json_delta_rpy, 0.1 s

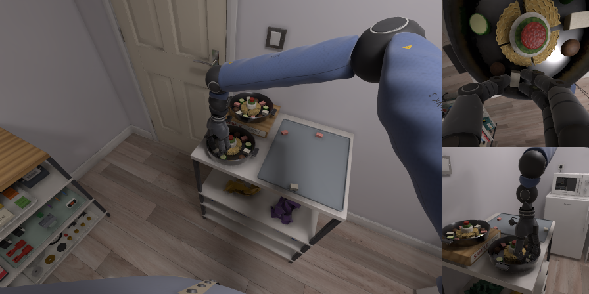R 699 242 43, -5 4 -100, -46 -89 -1, 16, tips 0 -21 177, 15 19 178, -15 17 178. Camera 133 24 738, 63 22 -75, 32 -95 0

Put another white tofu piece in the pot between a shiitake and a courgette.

{"arm": {"position": {"x": 0.1, "y": -0.6, "z": -1.9}, "grip": 0.01}}
